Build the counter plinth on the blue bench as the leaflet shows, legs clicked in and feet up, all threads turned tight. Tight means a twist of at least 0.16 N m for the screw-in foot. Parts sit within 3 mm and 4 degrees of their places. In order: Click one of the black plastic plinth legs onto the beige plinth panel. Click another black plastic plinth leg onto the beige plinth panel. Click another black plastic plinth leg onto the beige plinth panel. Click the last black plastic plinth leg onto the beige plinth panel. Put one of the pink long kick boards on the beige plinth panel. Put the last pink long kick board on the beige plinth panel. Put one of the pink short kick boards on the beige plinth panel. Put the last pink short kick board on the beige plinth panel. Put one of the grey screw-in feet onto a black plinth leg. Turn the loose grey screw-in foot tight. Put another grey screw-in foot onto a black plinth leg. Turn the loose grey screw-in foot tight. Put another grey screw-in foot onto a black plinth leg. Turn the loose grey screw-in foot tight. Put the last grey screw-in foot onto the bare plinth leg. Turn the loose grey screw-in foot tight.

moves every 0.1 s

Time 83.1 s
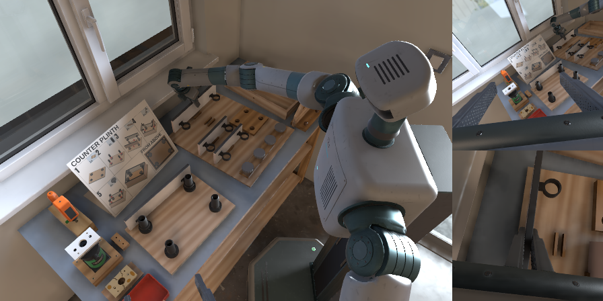C552 R464780550525590535582500443012e529702508 L470665295459541582591521535128e546704217

R505423490500498500500
R511435474500493500500
R518454456500487500500
R522474441500479499500
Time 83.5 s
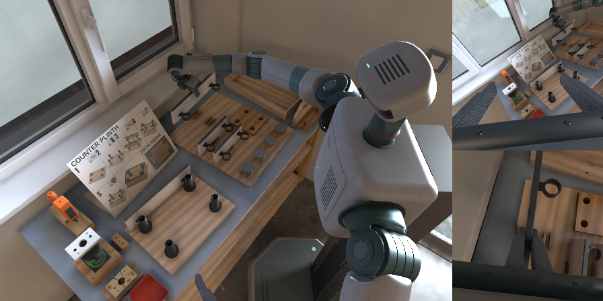C552 R465760544522590537585501448012e536695516 L470665295459541582591521535128e546704217

R524487433500470499500
R524494429499463499500
R523498428499459499500
R522499427499457499500
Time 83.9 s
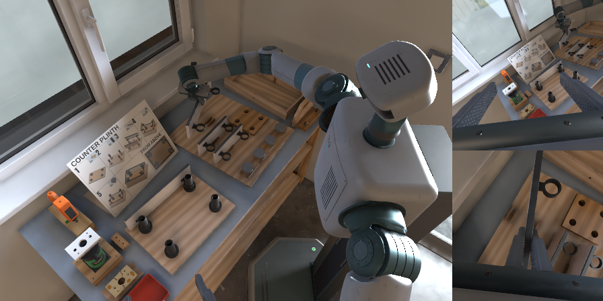C552 R472757523508590543598501481012e548694522 L470665295459541582591521535128e546704217

R520500427499457499500
R519500426499457498500
R517500425499457499500
R515500425499456499500
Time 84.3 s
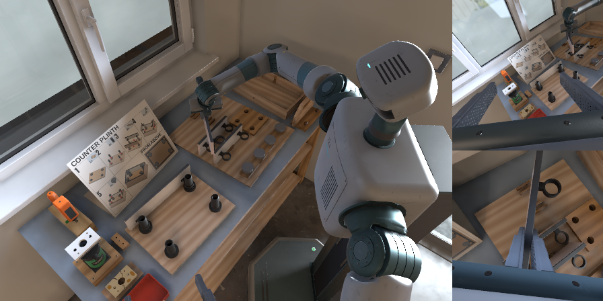C552 R477757504491590543598500521012e553693524 L470665295459541582591521535128e546704217

R513499424499456499500
R511500423499456499500
R509499422499456499500
R507499422499456500500
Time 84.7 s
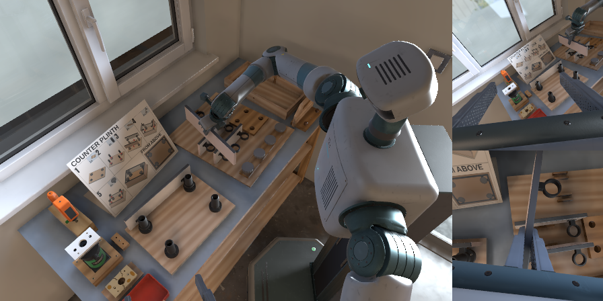C552 R481757478471590532574499568012e553696523 L470665294459541582591521535128e546704217

R506499421499457500500e482514487
R504499421499457500500e478514485
R503499420499457500500e474515482
R501499421500457500500e472516480
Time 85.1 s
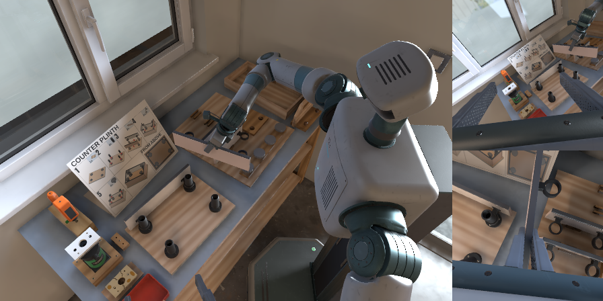C552 R482757453460591515535499594012e547701519 L470665294459541582591521535128e546704217

R500499421500457500500e469516477
R499499421499457500500e467513475
R497498421499457500500
R496498421499456500500
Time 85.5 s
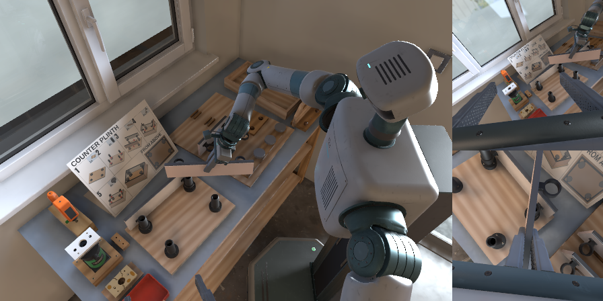C552 R481757429458591496489499599012e537705511 L470665294459541582591521535128e546704217

R495498421499456500500
R494498420499457500500
R494499418499458500500e454505458
R493502418499463500500e452506451
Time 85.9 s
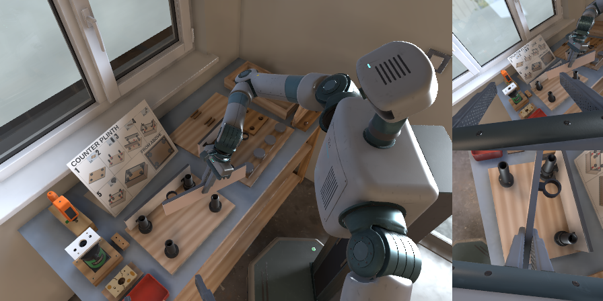C552 R479758404465591477445500583012e524708500 L470665294459541582591521535128e546704217

R491506420500471500500e454509446
R492511432500480500500e464514448
R494514449e476514458
R497512468499495501500e488512473
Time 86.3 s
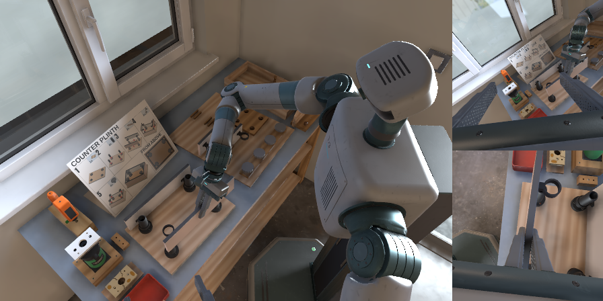C552 R476761381473591469425500566012e511712484 L470666294459541582591521535128e546704217

R499508485e495507487
hold
hold
hold
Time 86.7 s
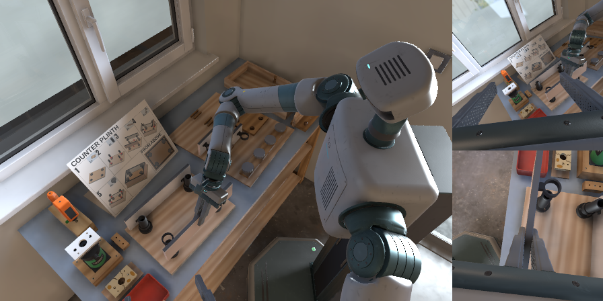C552 R476763377473591468424500565012e510714481 L470665294459541582591521535128e546704217

hold
hold
hold
R501498502
hold
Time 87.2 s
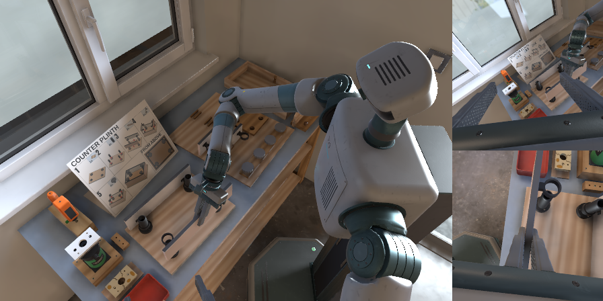C552 R476763377473591468424500565012e510714481 L470665294459541582591521535128e546704217

hold
hold
R501503501
R501508501
R501515501
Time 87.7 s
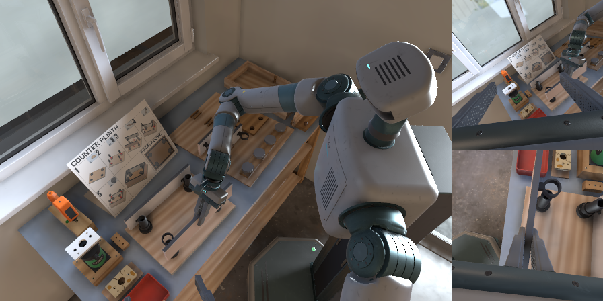C552 R476764377473591468424500565012e511714481 L470665294459541582591521535128e546704217

R501518501
R502518501
R502517501
R501515501
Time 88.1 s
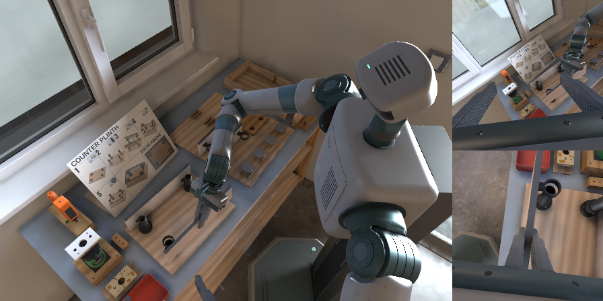C552 R476770377473591468424500565012e513717481 L470665294459541582591521535128e546704217

R501516501
R501519501
R501522501
R501524501
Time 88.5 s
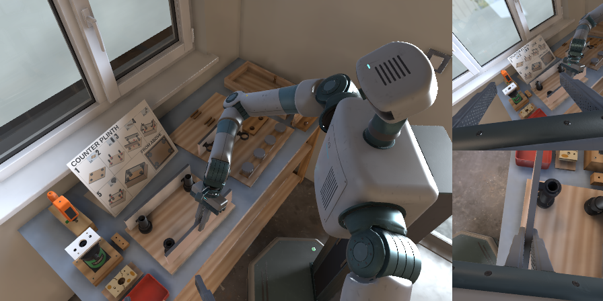C552 R475776377473591468424500565012e515720481 L470665294459541582591521535128e546704217

R502525501
R501522501
R501518501
R501513501
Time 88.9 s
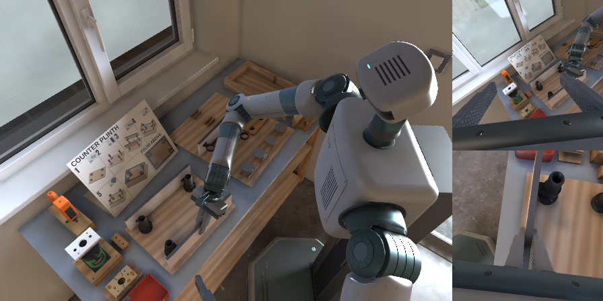C552 R476783377473591468424500565012e517723481 L470665294459541582591521535128e546704217

R501508501
hold
hold
R502500501
hold
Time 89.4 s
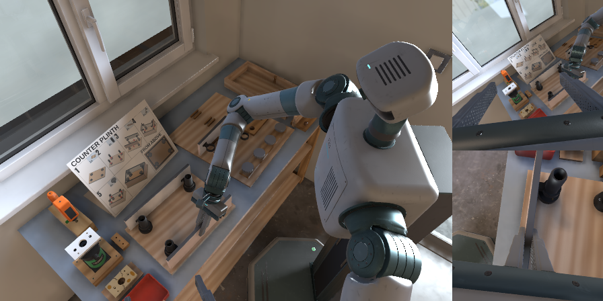C552 R476786377472590468424500565012e518724480 L470665294459541582591521535128e546704217

hold
R501501501500500500528
hold
hold
R501499501
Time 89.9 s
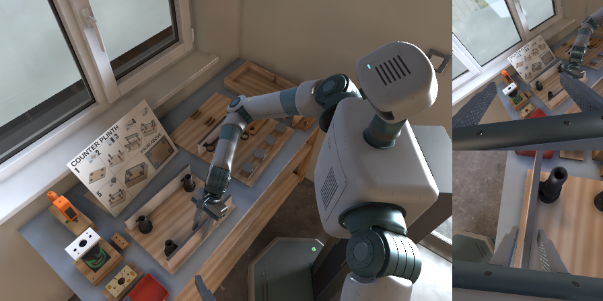C552 R476786377472591468424500565040e518724480 L470665294459541582591521535128e546704217

R501494501
R501485501e493491501
R501470502
R501452503
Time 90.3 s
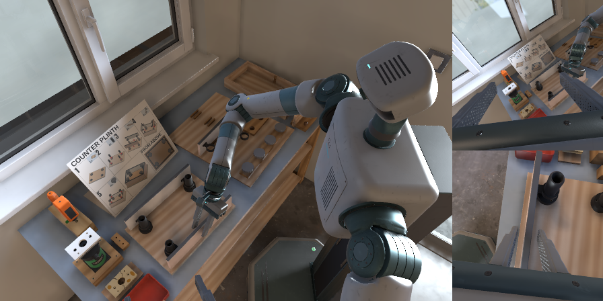C552 R476781377472590468424500565040e517722481 L470665294459541582591521535128e546704217

R505446517
R511453540501499499500
R516469563
R520484578501498499500e539463569
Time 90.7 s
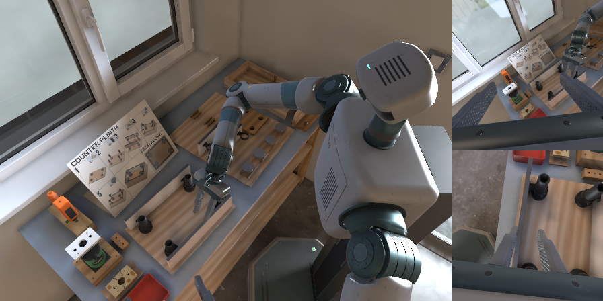C552 R478768389473591468423500564040e517714490 L470666294459541582591521535128e546704217

R522493585501498499500
R522497587501497499500
R522499587501497499500
R522499587501497498500
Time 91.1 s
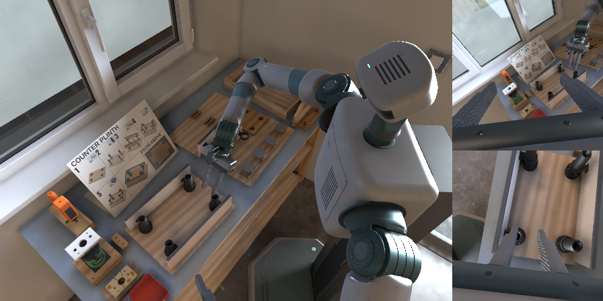C552 R485767416475591468422500562040e534702512 L470665294459541582591521535128e546704217

R522499587
R522499588501498499500
R522499588502498499500
R522499588502498499500
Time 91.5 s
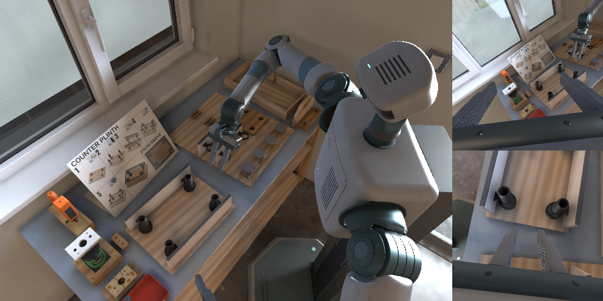C552 R491767443477592469420500560040e556686527 L470665294459541582591521535128e546704217

R522499587502498499500
R522500587501498499500
R521502585501498499500
R520506581501498499500
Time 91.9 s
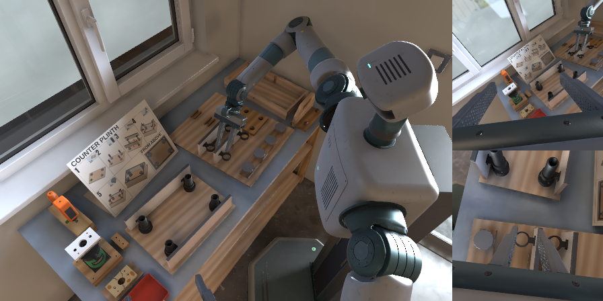C552 R498767470478593469419500558040e574671534 L470665294459541582591521535128e546704217

R517509569
R513512553
R509510534
R505507518
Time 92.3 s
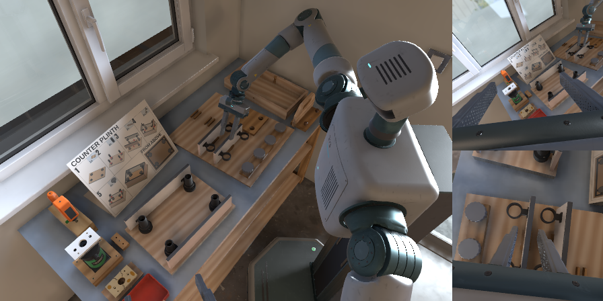C552 R502771486479593469418500558040e582663535 L470665295459541582591521535128e546704217

hold
hold
hold
R501499500
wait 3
R501499499
R501499498
hold
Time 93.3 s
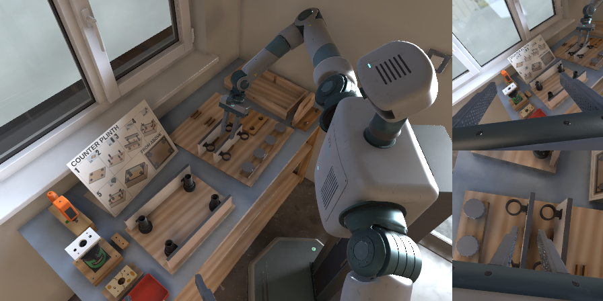C552 R502771487479593470418500558040e583663535 L470665295459541582591521535128e546704217

hold
hold
R501505500
R500512501
R500523501
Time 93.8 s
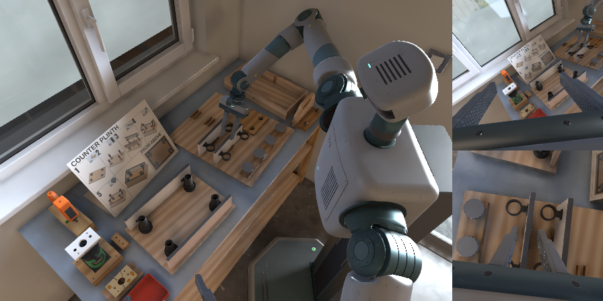C552 R502772487479593470418500558040e582664535 L470665294459541582591521535128e546704217

R500531502
R501535501
R501533501
R501527500
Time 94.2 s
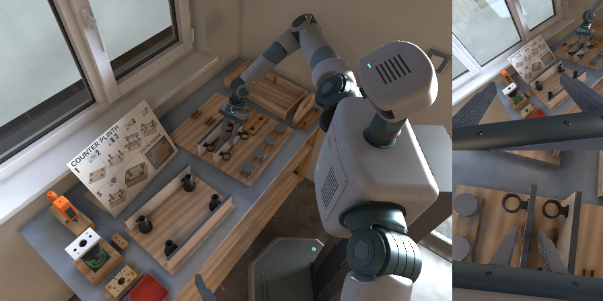C552 R502783487479593469418501558040e579669535 L470665295459541582591521535128e546704217

R501520500
hold
R501505500
hold
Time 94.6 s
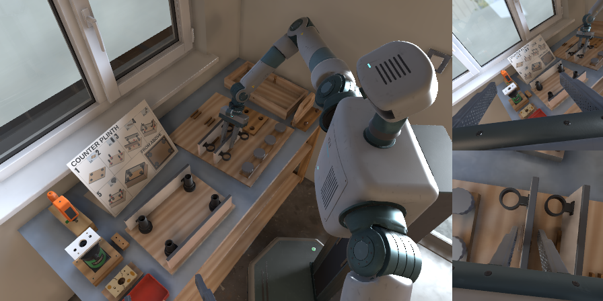C552 R502788487479593470418500558040e577672534 L470665295459541582591521535128e546704217

hold
hold
R501499500500499501460
hold
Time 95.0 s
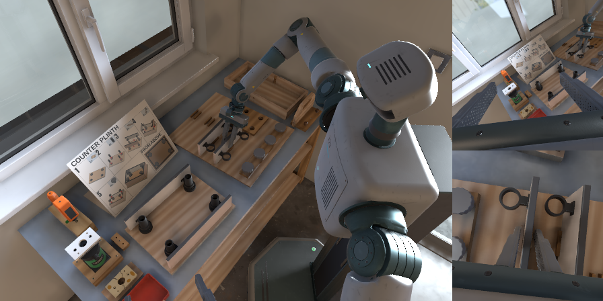C552 R502788487479593470418500557028e577672534 L470665295459541582591521535128e546704217

hold
hold
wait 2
R501492499500500500500
R501483499
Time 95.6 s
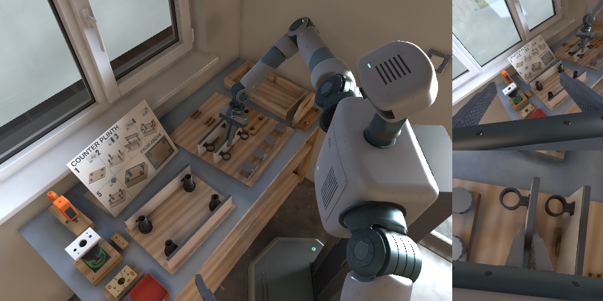C552 R502787487479593470418500557012e577672534 L470665295459541582591521535128e546704217

R501467500
R501452500
R500434498500501500500
R498425493500504500500
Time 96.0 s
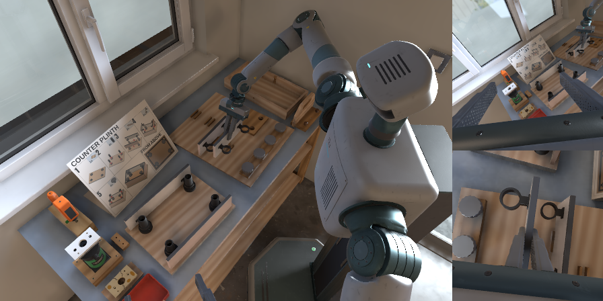C552 R502775487479593470418500557012e581665535 L470665295459541582591521535128e546704217

R494435483500513500500
R489453472500523499500
R486473465500531499500
R484486463500535499500
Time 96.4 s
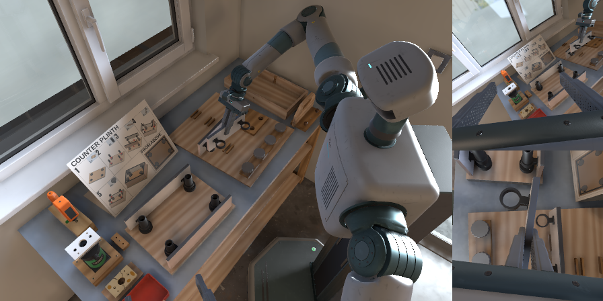C552 R499758479474594477434500575012e584660535 L470665294459541582591521535128e546704217

R484494462500537500500
R483497461500539500500e461532495
R483498459500541500500
R482497457500542500500
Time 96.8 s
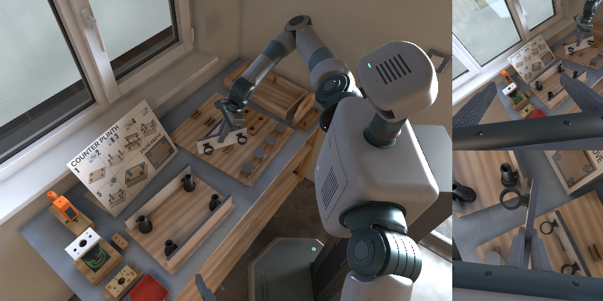C552 R493758467467594489470500595012e574669534 L470665295459541582591521535128e546704217

R482498456500543500500
R483498456500544499500
R484498455500545499500
R485498455500545499500
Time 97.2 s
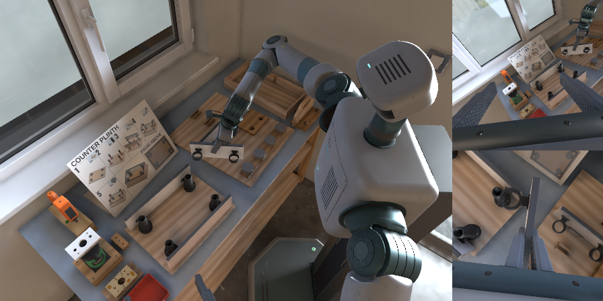C552 R488757455467594503510500599012e553686527 L470665294459541582591521535128e546704217

R485499454500544499500e422552445
R485501453500542499500e424544439
R486503453500538499500e428529440
R488506458500527500500e441514450
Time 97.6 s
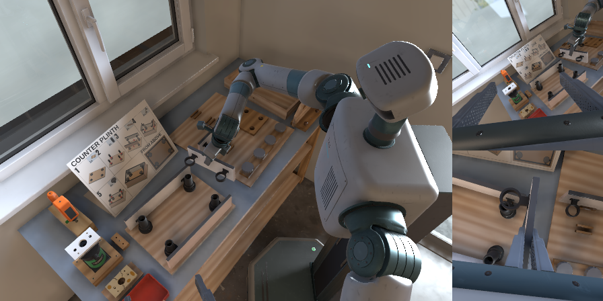C552 R483758439474595519557500582012e529701509 L470665294459541582591521535128e546704217

R490507467500516500500e456502464
R494505480e475497480
Re488497491
hold
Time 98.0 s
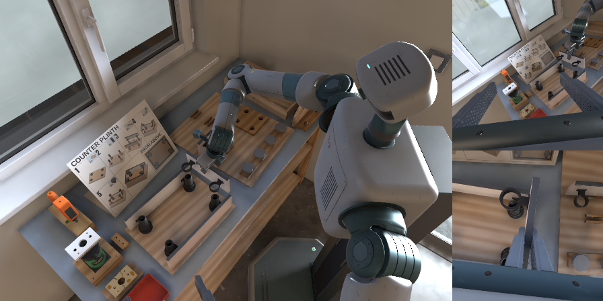C552 R480760432475595521565500576012e518701500 L470665294459541582591521535128e546704217

hold
hold
hold
hold
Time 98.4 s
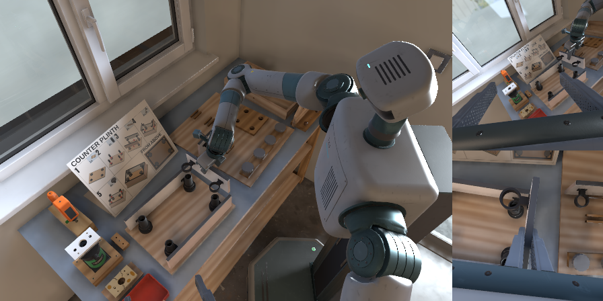C552 R480760432476595521565500576012e518701500 L470665294459541582591521535128e546704217

hold
R502499501
R502500502
hold
hold
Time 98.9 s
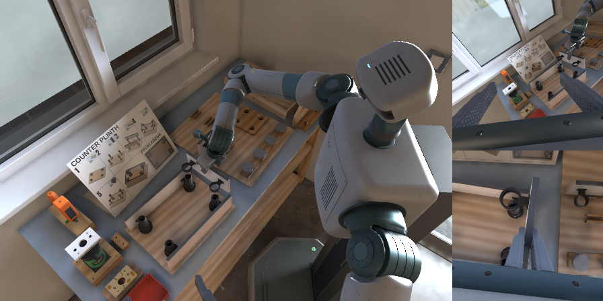C552 R481760433476595521565500576012e519701500 L470665294459541582591521535128e546704217

hold
R500500501
R499503501
R499507501
R500511501
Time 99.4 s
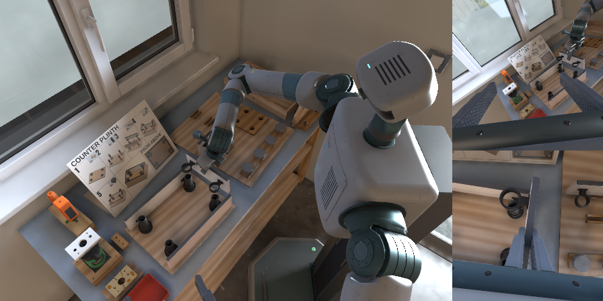C552 R480762433476595521565500576012e519701500 L470665294459541582591521535128e546704217

R499510502
R498508503500500501500
R499505503500500502500
R500504502501500503500
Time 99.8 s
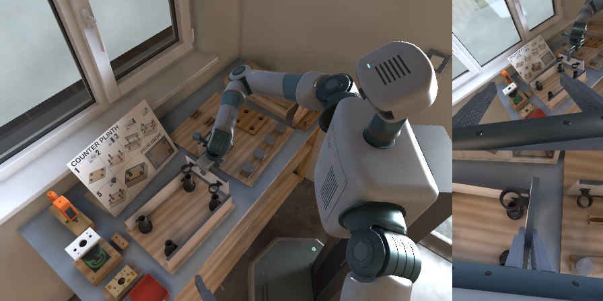C552 R479765433475594521565500576012e520703501 L470665294459541582591521535128e546704217

R501505501502500503500
R502507500503500503500
R502513499
R503519499
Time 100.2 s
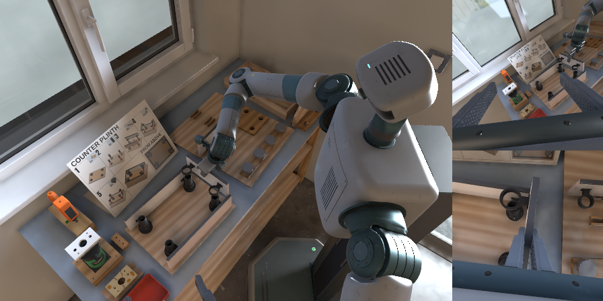C552 R479768433472593524565500576012e520705500 L470665294459541582591521535128e546704217

R502525500
R502527500
R502526500
R501522500e504508498
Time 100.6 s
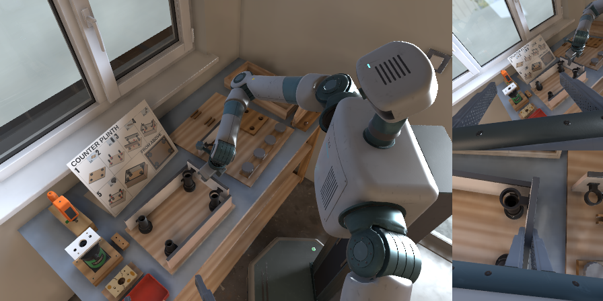C552 R480776433472593524565500576012e522709498 L470665294459541582591521535128e546704217

R502522500e503507498
R501522501e503506498
R501520501
R501517501
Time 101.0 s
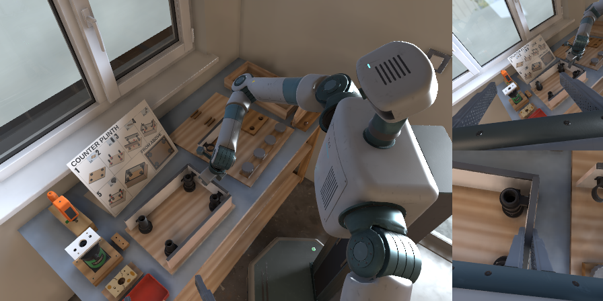C552 R480783433472593524565500576012e523711498 L470665294459541582591521535128e546704217

R501512500
R501508500
hold
hold
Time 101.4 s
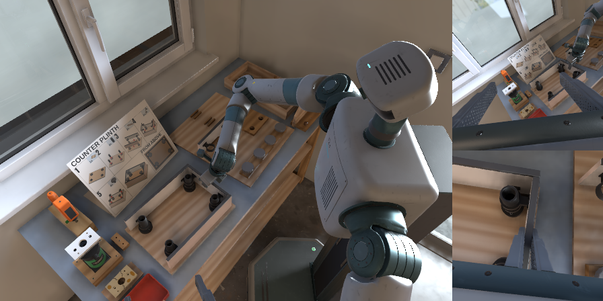C552 R480786433472593524565500576012e524712497 L470665294459541582591521535128e546704217

hold
R501501501500500500528
hold
hold
hold
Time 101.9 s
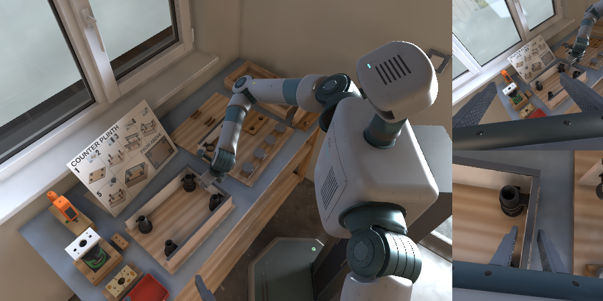C552 R480786433472593524565500576040e524713497 L470665294459541582591521535128e546704217

R501494501
R501486501
R501470502500502500500
R501452504500505500500e488479505
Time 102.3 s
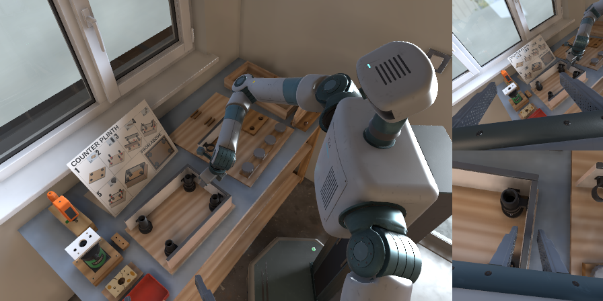C552 R480783433472593524565500576040e523711498 L470665294459541582591521535128e546704217

R503447517500513500500e486467510
R504454537501525501500e494464519
R507470557501535501500e504462526
R508484569502542501500e515469530
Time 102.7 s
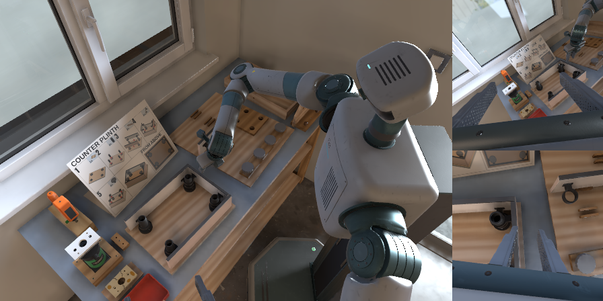C552 R481768444478592531582500557040e521701502 L470665294459541582591521535128e546704217

R509493575502545500500e522477529
R509497576502546500500e526484527
R509498575502546500500e527486525
R510499574503546500500
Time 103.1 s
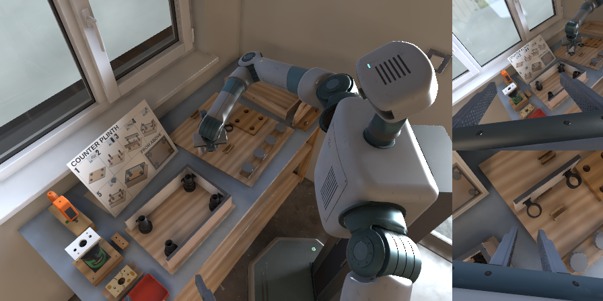C552 R483767467496592539599500511040e529695512 L470665294459541582591521535128e546704217

R510499573503546500500
R510499572503546500500
R510501571502544500500
R509505569502540500500
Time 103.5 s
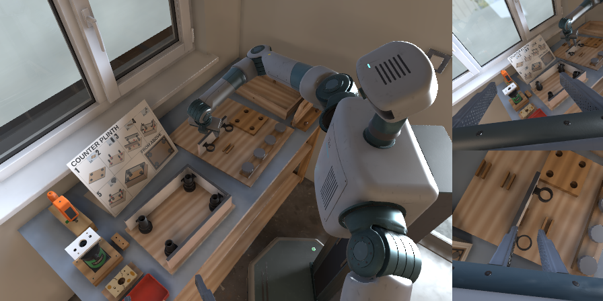C552 R486767489516591539593499463040e537691518 L470665294459541582591521535128e546704217

R508509562502531500500
R506512549501520500500
R504510533501510500500
R503507518
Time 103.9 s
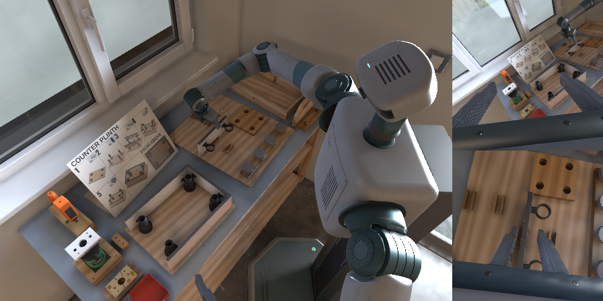C552 R488771504525590535582499443040e543690521 L470665295459541582591521535128e546704217

R501502508
hold
hold
hold
R501506501
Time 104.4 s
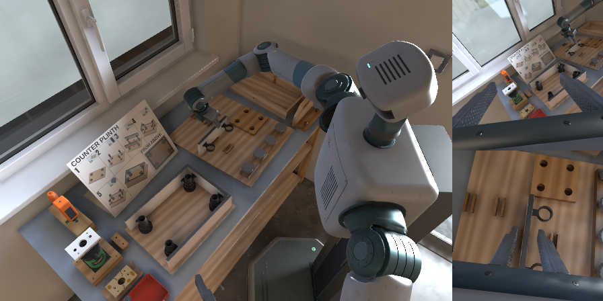C552 R487771506525590535582500442040e543690522 L470665294459541582591521535128e546704217

R500513502
R500524502
R500531502500501501500
R501534501
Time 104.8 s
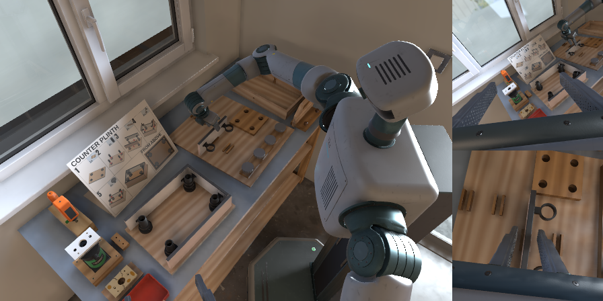C552 R487778506525590535581500442040e543692521 L470665294459541582591521535128e546704217

R501532501e495512493
R501526500
R501519500
R501512500
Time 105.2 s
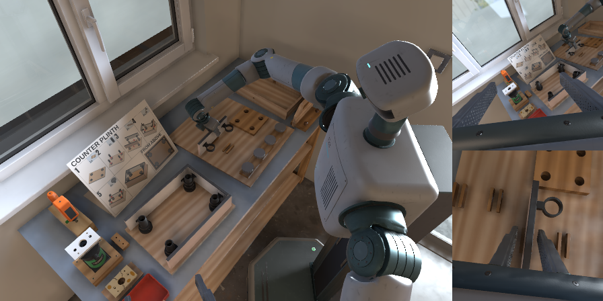C552 R487787506525590535581500442040e542695519 L470665294459541582591521535128e546704217

hold
hold
hold
R501499500500500500460
